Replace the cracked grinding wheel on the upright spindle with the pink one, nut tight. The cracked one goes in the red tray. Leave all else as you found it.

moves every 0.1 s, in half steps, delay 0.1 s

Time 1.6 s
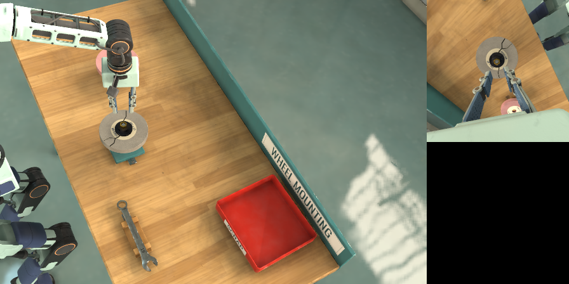C556 R465783457499600500400499494034e383692436

R503538481500518498500
R501518492
hold
R500498502498500500500
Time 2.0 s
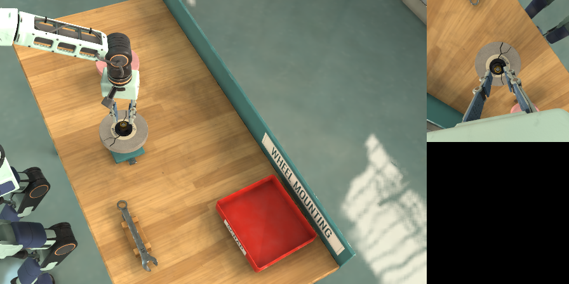C556 R465789455500600500400500502034e383692436

hold
R500500500500500500500
R500500498500500500494
R500508498500498500500
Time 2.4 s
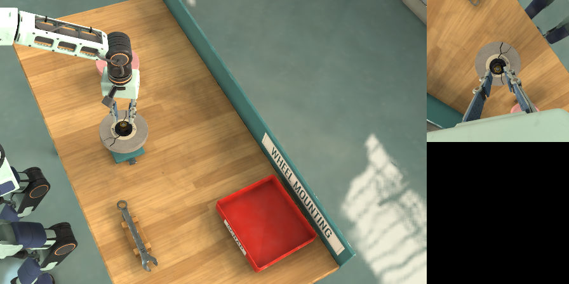C556 R465788455500600500400500502034e383692437

R499520496502494500500
R499528496502494500500
R501528496500496500500
R500518500
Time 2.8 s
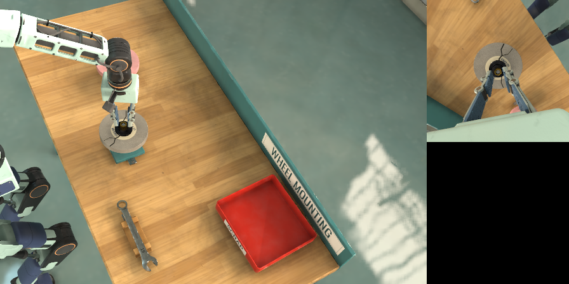C556 R465794454500600500400500499028e385692437

hold
hold
R500500500500500500472
hold
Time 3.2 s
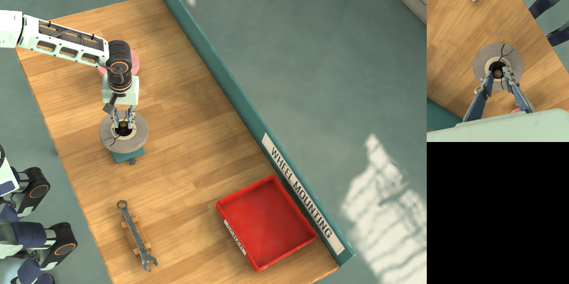C556 R465794454500600500400500499026e385692437

hold
hold
hold
hold
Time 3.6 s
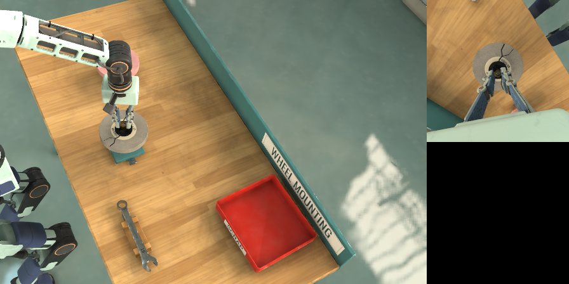C556 R465794454500600500400500499018e385692437

hold
hold
R500500500500488500500
R500500500500476500500
R500500500500470500500
